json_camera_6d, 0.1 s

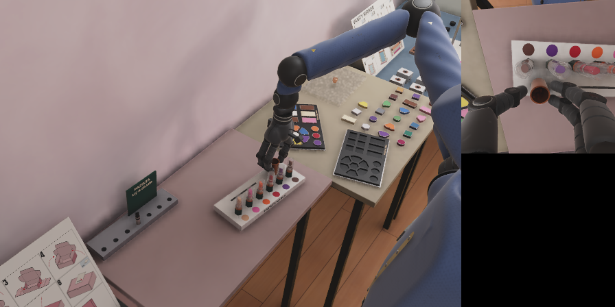R 148 28 1706, -8 76 64, -72 41 -57, 40, tips 0 -32 177, 15 32 178, -15 30 178. Camera 1211, 4 -75 -66
{"arm": {"position": [0.148, 0.028, 1.706], "rotation": [0.695, 0.502, -0.515, -0.715, 0.408, -0.568], "gripper": 0.040, "thumb": [0.000, -0.032, 0.177], "index": [0.015, 0.032, 0.178], "middle": [-0.015, 0.030, 0.178]}}

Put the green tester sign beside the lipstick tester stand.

{"arm": {"position": [0.148, 0.028, 1.705], "rotation": [0.695, 0.502, -0.515, -0.715, 0.408, -0.568], "gripper": 0.045, "thumb": [0.000, -0.035, 0.177], "index": [0.015, 0.034, 0.178], "middle": [-0.015, 0.034, 0.178]}}
